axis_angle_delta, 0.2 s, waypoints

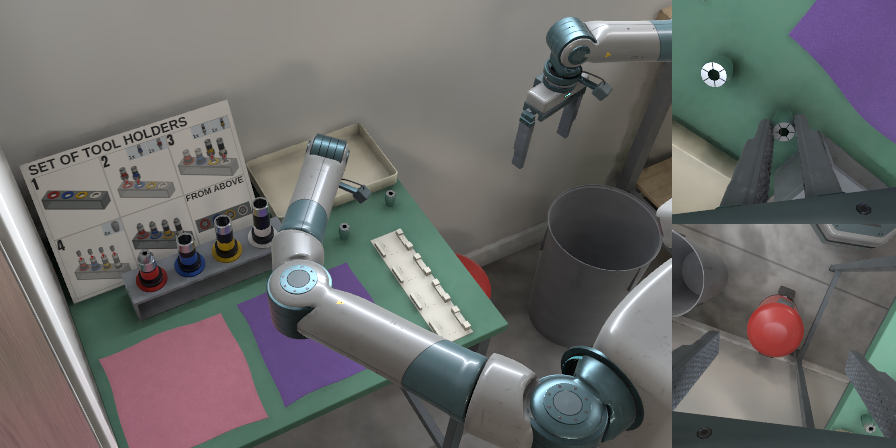R 526 -285 208, 0 0 -100, 0 100 0, 128. L 745 148 38, 11 9 -99, -60 80 0, 22. Base. Camera -102 800 1366, 49 -42 -77, -64 -77 1

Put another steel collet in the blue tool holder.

right position: 0.0 0.0 0.0; rotation: -0.99 -0.07 0.07 0.1
left position: 0.0 0.0 2.9; gripper: 0.0
base: 0.0 0.0 0.0
